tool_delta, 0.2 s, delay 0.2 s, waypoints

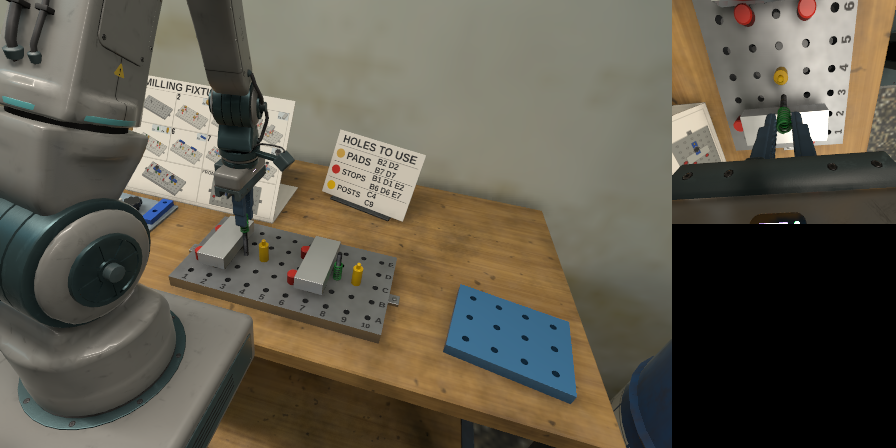R -142 427 599, 0 100 1, -26 1 -97, 16. Base. Camera 552, 5 58 81, 100 -9 0

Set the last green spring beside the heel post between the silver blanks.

R500500502500500500492 B500500501
